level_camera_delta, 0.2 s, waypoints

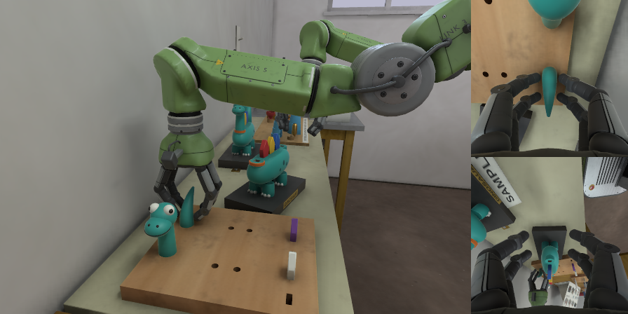R 170 187 786, -20 92 -32, 85 0 -53, 64, tips 18 -40 146, 18 40 147, -18 40 147, -18 -40 146. L -83 275 501, 0 100 0, -98 0 21, 27, tips 18 21 146, 18 -22 146, -18 -21 146, -18 21 146. Base. Camera 299, 0 33 95, 100 -1 0

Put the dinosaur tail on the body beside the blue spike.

R500500500500500500499t500500500i500500500m500500500r500500500 L501501499500500500494t500496500i500503500m500504500r500497500
